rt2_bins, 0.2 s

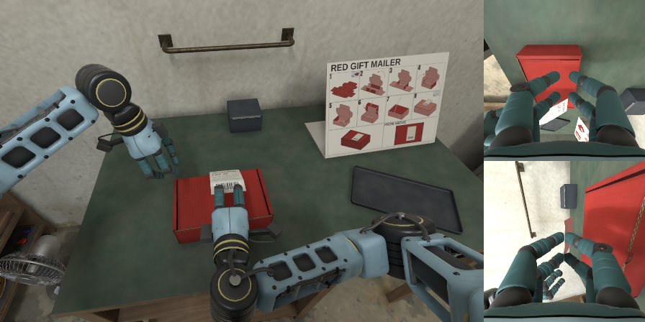R 422 -23 169, 97 -6 -24, -24 1 -97, 0, tips 19 -6 130, 19 7 130, -19 6 131, -19 -7 131. L 508 113 173, 1 -24 -97, 100 3 0, 12, tips 19 14 131, 19 -14 131, -19 -14 131, -19 14 131. Base. Camera 127 -10 596, 66 -9 -74, -14 -99 0

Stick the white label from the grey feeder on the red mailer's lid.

0 130 128 127 128 128 128 255 128 128 128 128 128 128 128 128 128 128 128 128 130 128 127 128 128 128 228 128 128 128 128 128 128 128 128 128 128 128 128 128 128 128
